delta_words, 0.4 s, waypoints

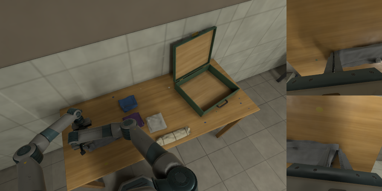R -440 1140 285, 2 100 4, -93 4 -36, 36. L -464 1148 373, 14 95 -29, 93 -3 36, 3. Base. Camera 1168, -3 84 54, 100 4 0

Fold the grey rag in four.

R left 13 up 24 away 14 tipnear 1 tipright 1 open 5 L right 0 tipaway 0 open 1 B500500500
